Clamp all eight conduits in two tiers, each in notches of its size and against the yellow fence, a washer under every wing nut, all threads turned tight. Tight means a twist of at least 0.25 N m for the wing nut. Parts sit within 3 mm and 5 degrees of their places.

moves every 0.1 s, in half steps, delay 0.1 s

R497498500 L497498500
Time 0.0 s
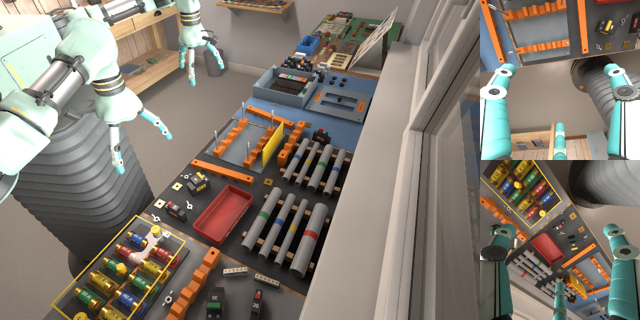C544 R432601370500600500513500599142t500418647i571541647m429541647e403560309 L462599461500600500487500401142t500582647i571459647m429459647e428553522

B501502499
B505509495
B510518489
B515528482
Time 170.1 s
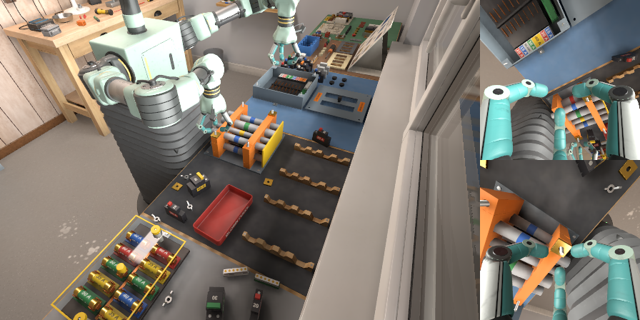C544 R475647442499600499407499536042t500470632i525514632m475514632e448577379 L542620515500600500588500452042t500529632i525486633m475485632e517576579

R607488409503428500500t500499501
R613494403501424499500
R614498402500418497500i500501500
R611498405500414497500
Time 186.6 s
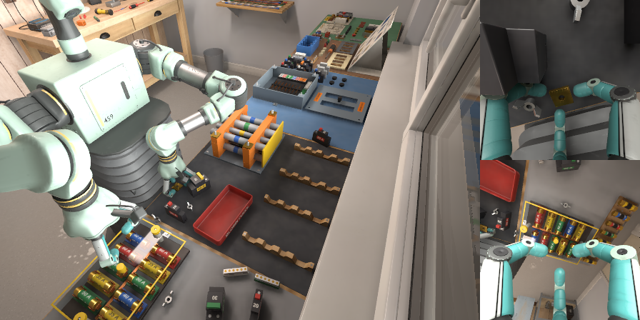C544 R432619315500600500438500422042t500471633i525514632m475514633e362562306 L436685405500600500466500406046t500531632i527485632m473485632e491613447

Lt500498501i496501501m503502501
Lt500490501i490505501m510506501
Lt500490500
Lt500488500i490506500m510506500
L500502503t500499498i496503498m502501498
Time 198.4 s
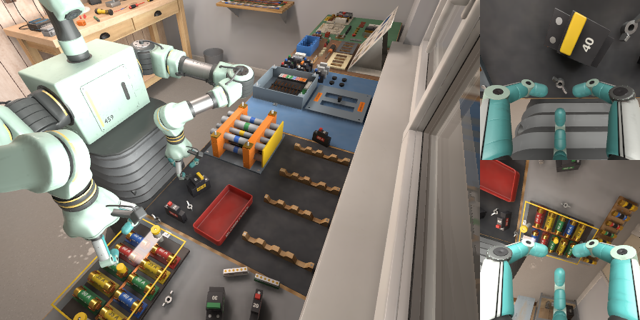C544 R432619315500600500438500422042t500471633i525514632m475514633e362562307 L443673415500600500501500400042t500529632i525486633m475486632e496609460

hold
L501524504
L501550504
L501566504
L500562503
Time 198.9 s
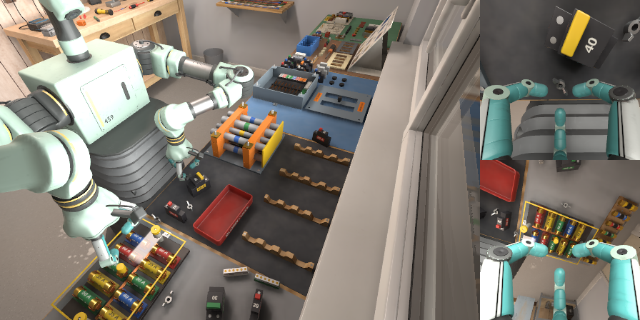C544 R432619315500600500438500422042t500471633i525514632m475514633e362562307 L443677416500600500501500400042t500529632i525486633m475486632e496612461

L500542503
hold
L499508504
hold
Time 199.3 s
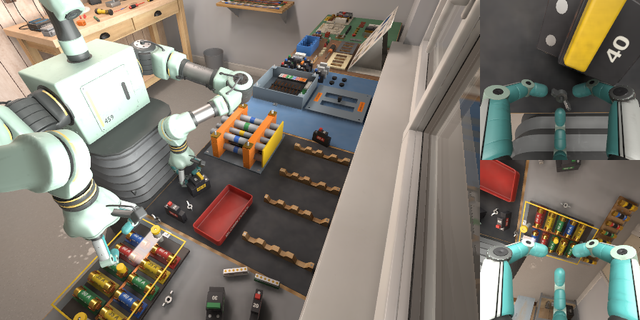C544 R432619315500600500438500422042t500471633i525514632m475514633e362562307 L443684416500600500501500400042t500529632i525486633m475486632e495616461

hold
hold
Lt500495500i496502500m504502500
Lt500494500i495502500
Li495502500m504502500
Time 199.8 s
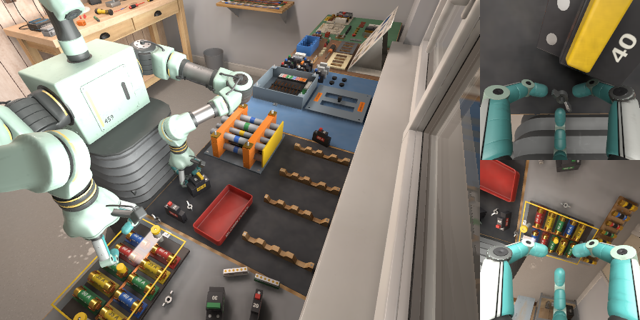C544 R432619315500600500438500422042t500471633i525514632m475514633e362562307 L443684416500600500501500400038t500527632i524487633m476487632e495616461

Lt500497500i495502500m504502500
Lt500498500i496503500m504502500
Lt500498500i496503500m504502500
Lt500497500i496503500m504502500
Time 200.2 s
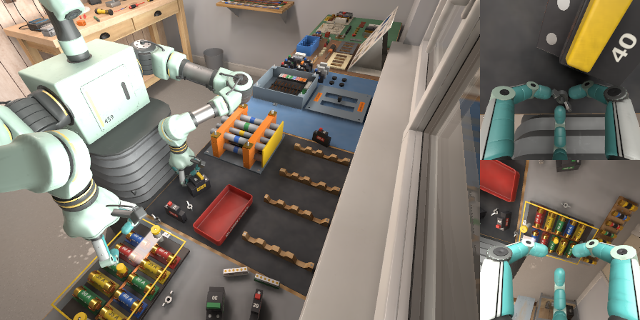C544 R432619315500600500438500422042t500471633i525514632m475514633e362562307 L443684416500600500501500400028t500522632i518489633m481489633e495616461

Lt500497500i495503500m504502500
Lt500496500i495502500m504502500
Lt500496500i495503500m504503500
Lt500496500i495503500m504503500
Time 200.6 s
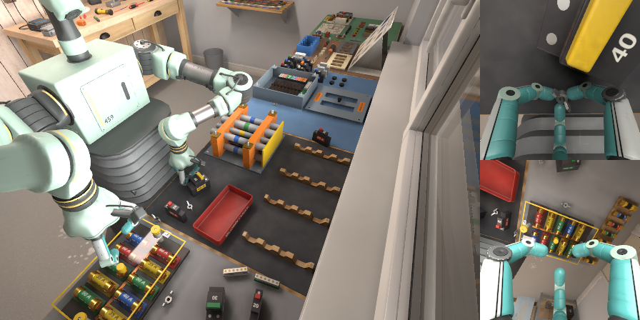C544 R432619315500600500438500422042t500471633i525514632m475514633e362562307 L443684416500600500501500400018t500519633i513492633m485491633e495616461

Lt500501500i499501499m504503500
Lt500500499i498501498m501501499
Lt500497498i495503496m504502497
Lt500494497i492505495m506503495
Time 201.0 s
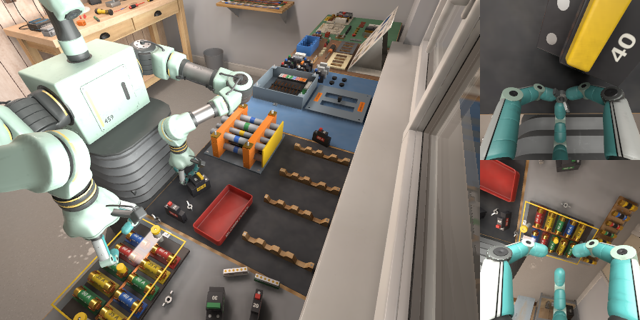C544 R432619315500600500438500422042t500471633i525514632m475514633e362562307 L443684416500600500501500400015t500519633i512493633m487493633e495616461

Li494504496m505502496
Lt500496498m505502497
hold
L499494501
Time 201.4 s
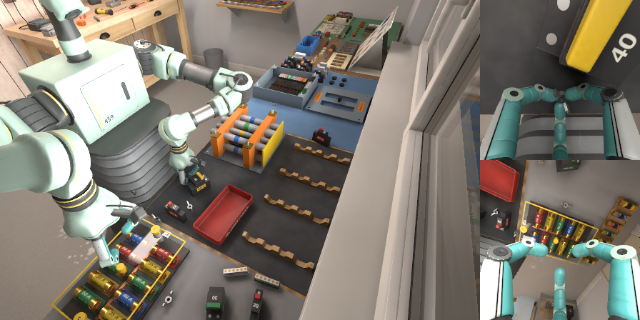C544 R432619315500600500438500422042t500471633i525514632m475514633e362562307 L443684416500600500501500400013t500517632i511494632m488493632e495616461

L499476501
L499448501
L499410501
L501378501
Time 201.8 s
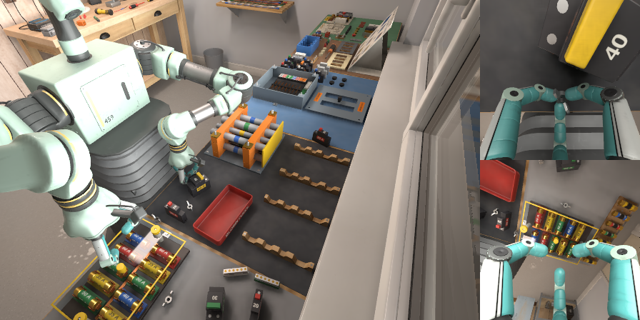C544 R432619315500600500438500422042t500471633i525514632m475514633e362562307 L443680416500600500501500400013t500517632i511494632m488493632e496612461

L506356506t500495497m505503496
L514352514
L542368535i494504496m506504496
L570392554t500494497i493505495m507504496
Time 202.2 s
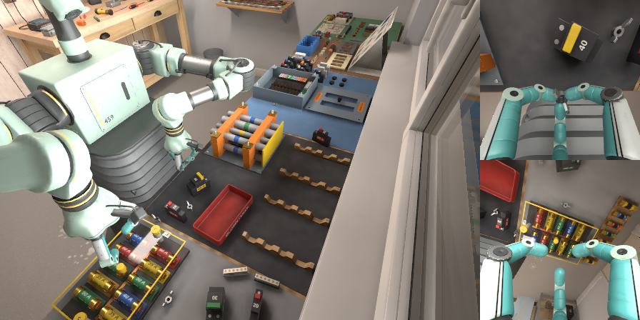C544 R432619315500600500438500422042t500471633i525514632m475514633e362562307 L444660416500600500501500400013t500517632i511494632m488493632e498597463

L597428572
L613456584
L620478591
L625488592
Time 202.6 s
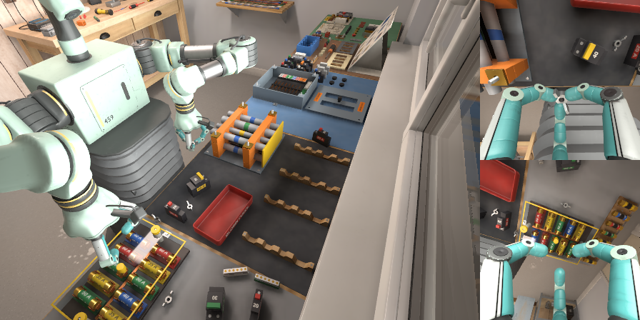C544 R432619315500600500438500422042t500471633i525514632m475514633e362562307 L459648427500600500501500400013t500517632i511494632m488493632e501589486

L625492592
L626494594
L626492594
L628494592
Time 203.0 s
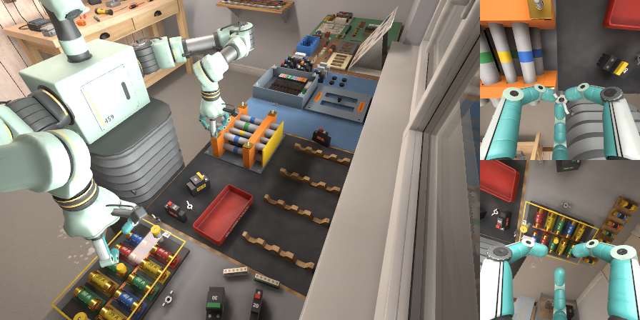C544 R432619315500600500438500422042t500471633i525514632m475514633e362562307 L478647441499600500501500400013t500517632i511494632m488493632e497587511

L628492592
L626494591
L625494592
L625494592
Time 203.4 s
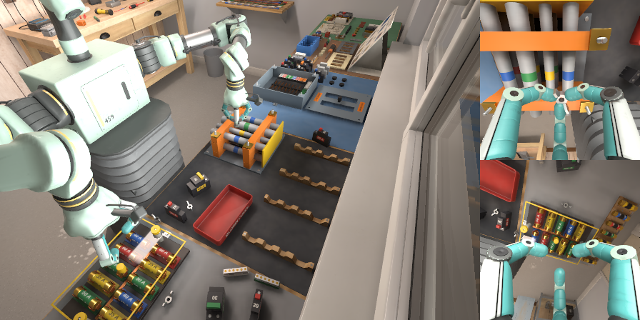C544 R432619315500600500438500422042t500471633i525514632m475514633e362562307 L498647455499600499501499400013t500517632i511494632m488493632e491586526

L625494592
L625494592
L619504587
L605512579
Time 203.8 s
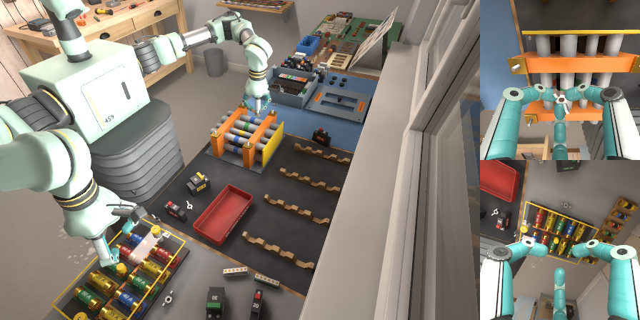C544 R432619315500600500438500422042t500471633i525514632m475514633e362562307 L517646469499600499501499400013t500517632i511494632m488493632e487586533

L576514557
L544510535
L520504517
hold
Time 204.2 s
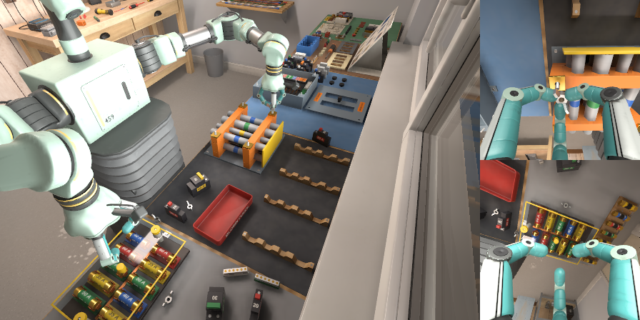C544 R432619316500600500438499422042t500471633i525514632m475514633e362562307 L529648477499600499501499400013t500517632i511494632m488493632e487587534

L500498503501500499500
L497496500
hold
hold
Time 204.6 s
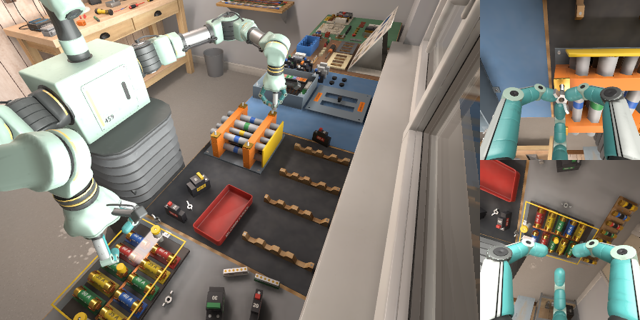C544 R432619315500600500438499422042t500471633i525514632m475514633e362562307 L530649478500600500501500400013t500517632i511494632m488493632e487587534

hold
Li492504495m506505495
L497496497
hold
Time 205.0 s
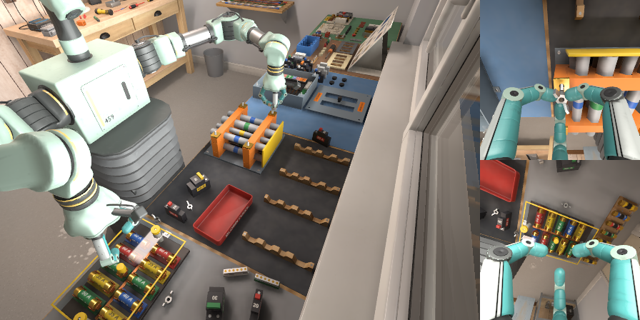C544 R432619315500600500438499422042t500471633i525514632m475514633e362562307 L530649478500600500501500400013t500517632i511494632m488494632e487587534

hold
Lt500496497i495503497m504503497
hold
L497498500
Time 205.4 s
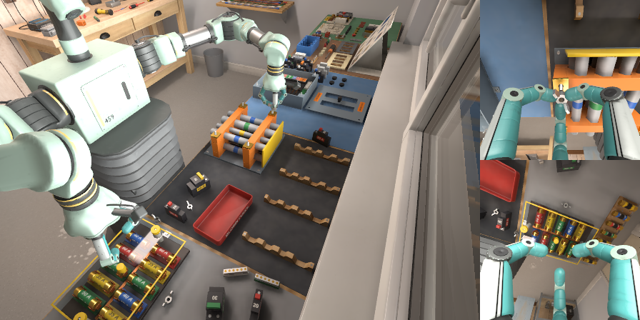C544 R432619315500600500438499422042t500471633i525514632m475514633e362562307 L529648477500600500501500400013t500517632i511493632m487494632e487587534

Lt500496498
hold
L497500500i496503498m504502498
L499504501t500497498i497503498m503502498
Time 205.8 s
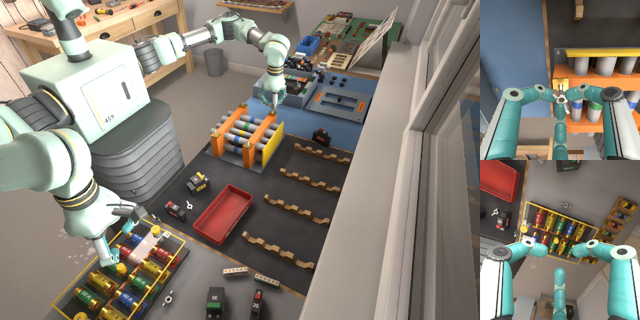C544 R432619315500600500438499422042t500471633i525514632m475514633e362562307 L529649477500600500501500400013t500517632i511493633m487494632e487587534

L499508501497500500500
L499510501
L499512501t500498499i497502498m503502499
L499512501m502502499
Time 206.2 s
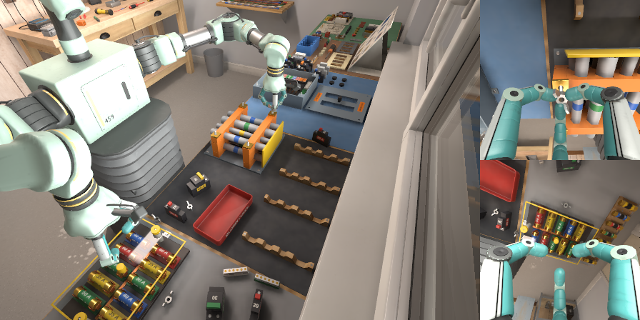C544 R432619315500600500438499422042t500471633i525514632m475514633e362562307 L529650477500600499501499400014t500517632i511494633m487493632e487588534

L499512501
L499512501i498502498
L497512500m503501498
L497512500
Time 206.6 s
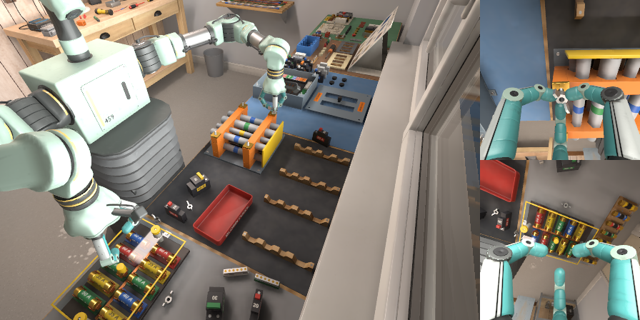C544 R432619315500600500438499422042t500471633i525514632m475514633e362562307 L530653477500600499501499400014t500518632i511493633m487494632e487589534

L497510500
hold
hold
hold
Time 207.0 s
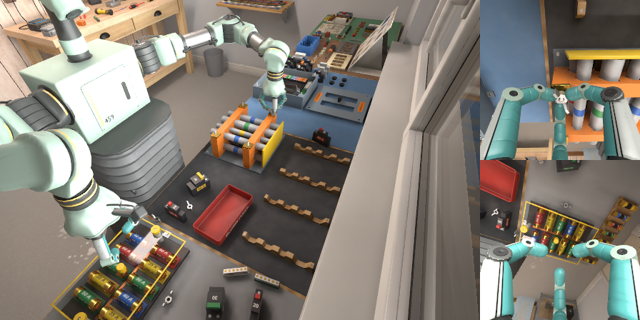C544 R432619316500600500438499422042t500471633i525514632m475514633e362562307 L530654477500600499501499400014t500517632i511493633m487493632e487590534

L500496503t500498499i498502499m502502499
L499494507503500500500t500499500i499501500m501501500
L500492514t500501500i501500500m499500500
L499490521
L496486527t500501499i502498500m498498500
L495480528t500498499i500499500m500499500
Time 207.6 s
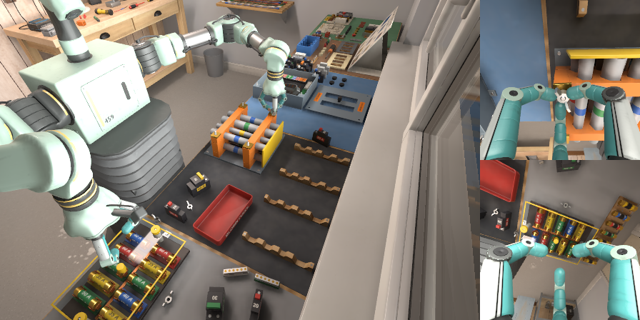C544 R432619315500600500438500422042t500471633i525514632m475514633e362562307 L530653479500600500501500400018t500522634i512494633m487493632e486589535

L491478530t500501498i505497500m495497500
L488480530t500508497i513492500m488493500
L481486526t500510501i520488507m481489508
L475490523t500520510i522487514m479487514
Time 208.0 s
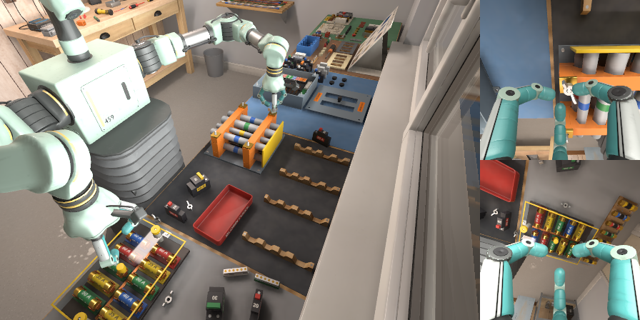C544 R432619315500600500438500422042t500471633i525514632m475514633e362562307 L529651482500600500501500400036t500532634i520489633m480489633e484589539

L471494525t500515513i516491512
L472498534500498500500t500508509i509495507m491495507
L487498548500494500500t500499502m497498502
L505498558500488500500t500498500
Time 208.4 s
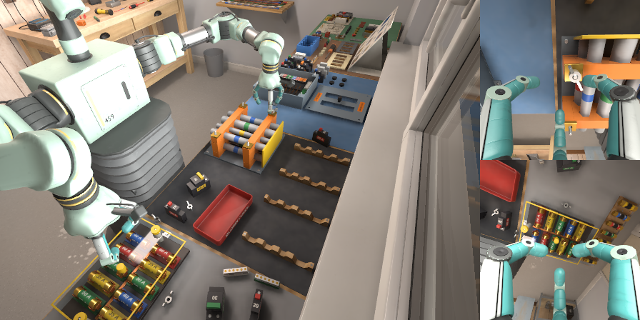C544 R432619316500600500438499422042t500471633i525514632m475514633e362562307 L525650487500600500501500400077t500548647i539477646m461477646e481589543

L531500546500482500500t500496499
L548500522500478500500t500495499
L552500483501476499500t500494499
L537500450500476500500
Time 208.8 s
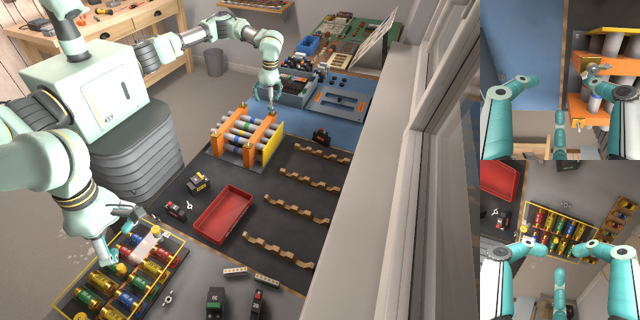C544 R431619316500600500438500422042t500471633i525514632m475514633e362562307 L528650493500600500509500400076t500546646i540477647m461477647e481590543

L499500435500476500500
L462498438500478500500t500503501
L432496467501478499500t500505501
L421496501500478500500t500506501
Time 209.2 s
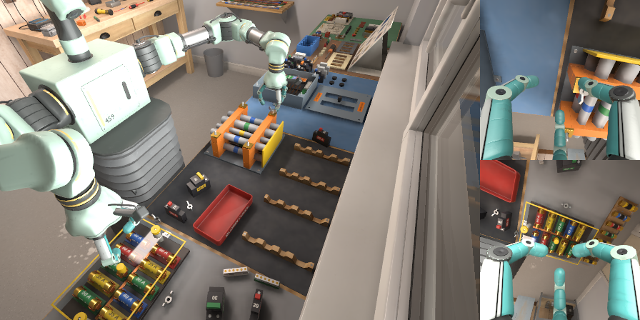C544 R432619316499600500438499422042t500471633i525514632m475514633e362562307 L530651485500600500522500402073t500542646i540477647m461477647e484590539

L438496538500478500500t500504500
L467498560500478500500
L510500556500478500500
L539500537500478500500t500495500
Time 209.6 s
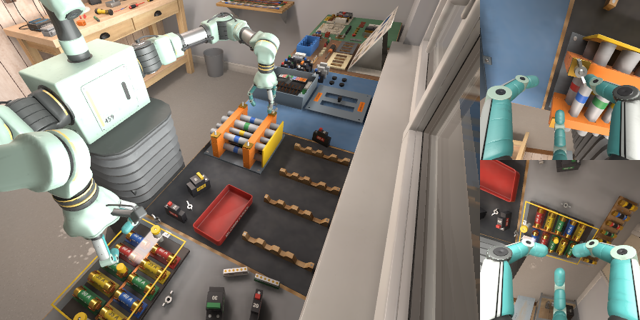C544 R431619315500600500438500422042t500471633i525514632m475514633e362562307 L521650489500600500533500406080t500552647i540477647m461477647e478591546

L555500500500478500500t500494500
L556500468500476500500t500496500
L522500440500476500500t500499500
L486498431500478500500
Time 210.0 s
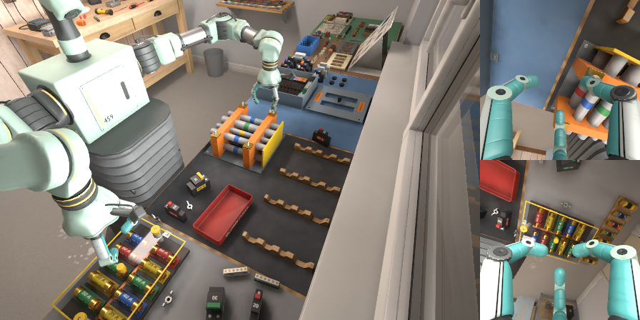C544 R432619316500600500438499422042t500471633i525514632m475514633e362562307 L528651490500600500543500410073t500542646i540477647m461477647e482591542

L447496449501478499500t500504501e508496489
L425496477500478500500t500505501e489498514
L427496515500478500500t500504500
L448498545500478500500
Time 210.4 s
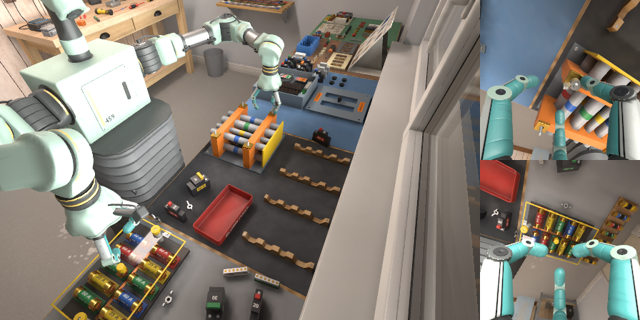C544 R432619315499600500438499422042t500471633i525514632m475514633e362562307 L522651483500600500554500416077t500548647i540477647m461477647e482591542

L490498557500480500500
L525500549500478500500t500496500
L551500519500478500500t500494500
L563500489500474500500t500496500
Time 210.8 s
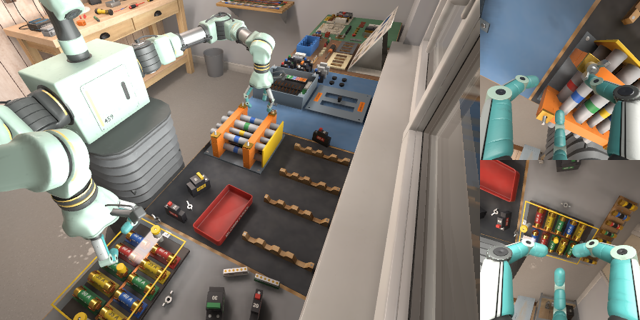C544 R431619315500600500438500422042t500471633i525514632m475514633e362562306 L519651489500600500562500422077t500547647i540477647m461477647e478591546

L540500450500476500500
L509500431500476500500
L466498434500478500500t500504501
L437498456500478500500t500505501
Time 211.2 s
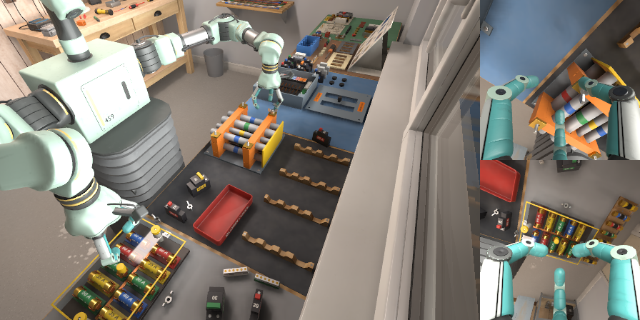C544 R432619316499600500438499422042t500471633i525514632m475514633e362562307 L526651484500600500572500431073t500542646i540477647m461477647e483591540

L426496493500480500500t500504500
L435496529500480500500t500502500
L470496551500480500500
L507498556500478500500t500496500
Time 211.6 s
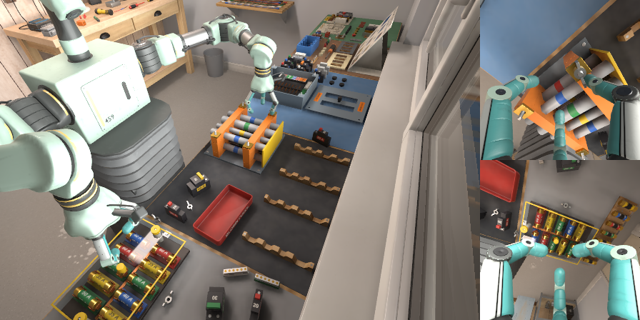C544 R432619315500600500438500422042t500471633i525514632m475514633e362562307 L516651482500600500579500439080t500552647i540477647m461477647e480592545

L542498535500478500500t500494500
L564500509500474500500t500496499
L555500466500476500500t500498499
L530500437500476500500
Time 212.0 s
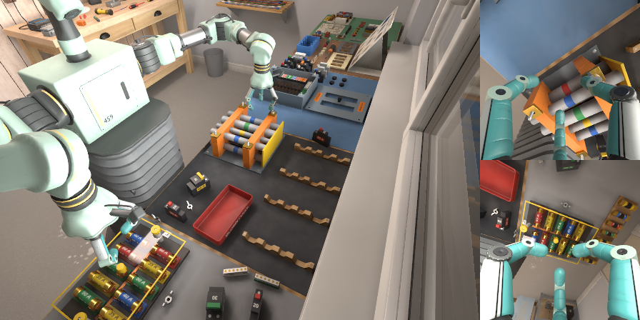C544 R431619316500600500438500422042t500471633i525514632m475514633e362562307 L521651487500600500585500448073t500542646i540477647m461477647e481592544

L492498428501478499500t500504501
L456496439500478500500t500505501
L436496471500480500500t500504501
L434496505500480500500t500502500
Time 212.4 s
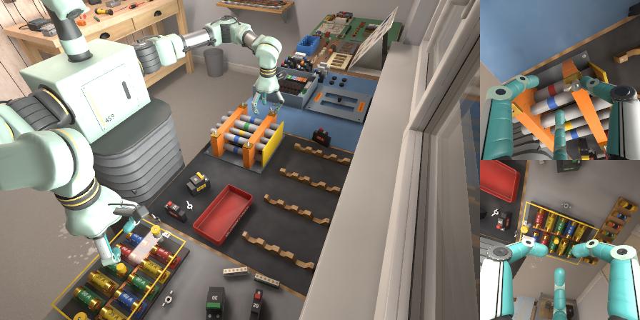C544 R432619316499600500438499422042t500471633i525514632m475514633e362562307 L521651478500600500591500459076t500547647i540477647m461477647e484593539

L448496528500480500500
L468496533500480500500t500496500
L482488524500484500500t500494500
L492480514t500493500
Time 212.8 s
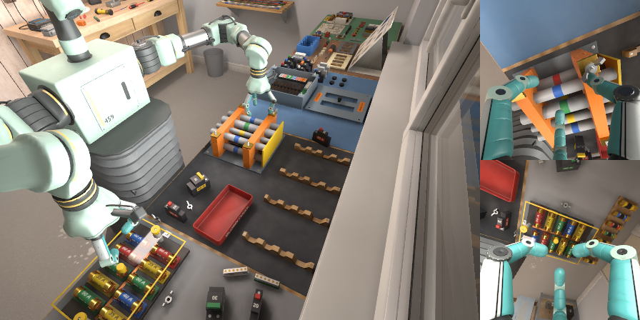C544 R431619315500600500438500422042t500471633i525514632m475514633e361562306 L513651480500600500595500468079t500550647i540477647m461477647e481593544

L494466503t500494500
L496458499t500496499
L497462497500498500500t500498499
Lt500501500
